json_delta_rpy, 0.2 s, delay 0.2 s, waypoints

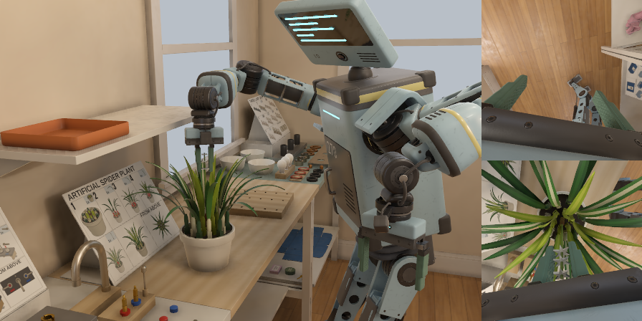R 487 -44 312, 1 6 -100, -99 -10 -2, 23. L 137 524 227, -1 2 -100, 63 -78 -2, 110. Base. Camera 517 1375 686, -9 -97 -24, -99 10 -2

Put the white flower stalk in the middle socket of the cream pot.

{"right": {"position": {"x": 0.1, "y": -0.5, "z": -2.8}, "rotation": {"roll": 0.1, "pitch": 0.0, "yaw": -0.7}, "grip": 0.14}, "left": {"position": {"x": 0.1, "y": 0.0, "z": -0.2}}}
